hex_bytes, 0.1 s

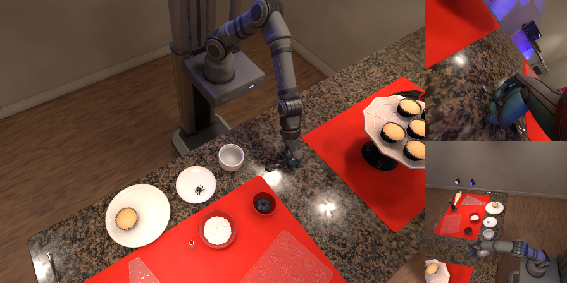R 293 823 437, -12 99 -1, 39 3 -92, 6, tips 15 26 90, 15 52 91, 5 37 62. Camera 821, 2 85 53, 100 -2 0

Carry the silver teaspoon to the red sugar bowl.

800800800800800800F7A8008008008037EB800800800800
